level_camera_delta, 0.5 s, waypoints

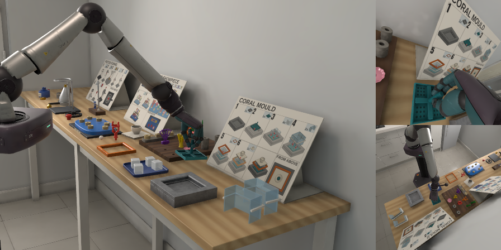R 26 474 1523, 0 100 0, 100 0 -2, 1, tips 16 38 123, 24 56 126, 6 52 124, -10 40 60, -21 40 54. Base. Camera 573, 1 25 97, 100 -3 0

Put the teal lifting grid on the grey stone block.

R481474358500496500499t500514495i497490496m500495497r500501497l500501498
